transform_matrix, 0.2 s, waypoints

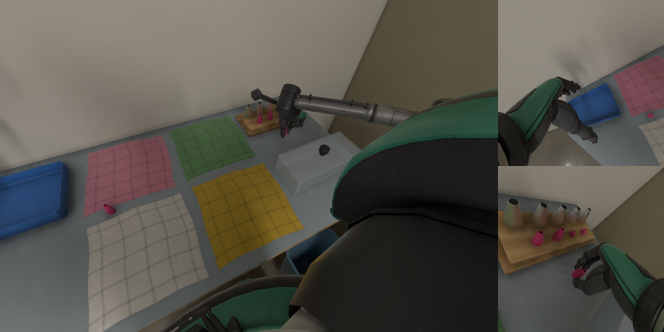R 455 -491 42, -1 -1 -100, 44 -90 0, 14, tips 15 31 124, 24 61 126, 6 59 125, -10 41 58, -21 41 53. L 545 241 324, 0 0 -100, -100 0 0, 96, tips 15 12 123, 21 -106 124, 4 -106 125, -13 -107 122, -28 -104 102. Base. Head -36 49. Camera 91 -46 535, 49 -38 -78, -58 -81 4
right matrix: 0.900 0.436 -0.007 0.455 0.435 -0.900 -0.006 -0.491 -0.009 0.002 -1.000 0.042; gripper: 0.014; thumb: 0.015 0.031 0.124; index: 0.024 0.061 0.126; middle: 0.006 0.059 0.125; ring: -0.010 0.041 0.058; little: -0.021 0.041 0.053
left matrix: 0.000 -1.000 -0.004 0.545 -1.000 0.000 0.000 0.241 0.000 0.004 -1.000 0.324; gripper: 0.096; thumb: 0.015 0.012 0.123; index: 0.021 -0.106 0.124; middle: 0.004 -0.106 0.125; ring: -0.013 -0.107 0.122; little: -0.028 -0.104 0.102
base: 0.000 0.000 0.000
head: -0.621 0.848

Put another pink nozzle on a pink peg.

right matrix: 0.902 0.433 -0.001 0.484 0.433 -0.902 -0.002 -0.509 -0.002 0.002 -1.000 0.075; gripper: 0.000; thumb: 0.015 0.036 0.123; index: 0.023 0.057 0.125; middle: 0.006 0.057 0.124; ring: -0.010 0.042 0.058
left matrix: 0.000 -1.000 0.000 0.546 -1.000 0.000 0.000 0.240 0.000 0.000 -1.000 0.324
base: -0.001 0.001 0.001
